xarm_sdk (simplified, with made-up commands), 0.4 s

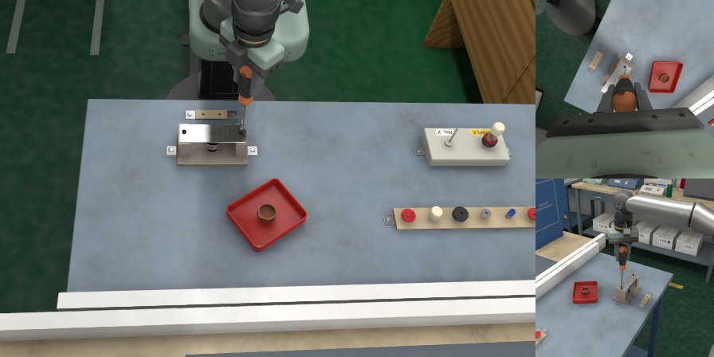R 554 -4 226, 0 0 -100, 76 65 0, 33. Base. Camera 1269 -106 1067, -51 13 -85, 7 99 10
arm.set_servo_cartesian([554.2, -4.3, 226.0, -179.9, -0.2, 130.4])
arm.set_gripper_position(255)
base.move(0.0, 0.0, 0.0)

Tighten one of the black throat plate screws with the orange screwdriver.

arm.set_servo_cartesian([554.5, -5.2, 232.0, -180.2, -0.1, 135.4])
arm.set_gripper_position(177)
base.move(0.1, 0.0, 0.0)
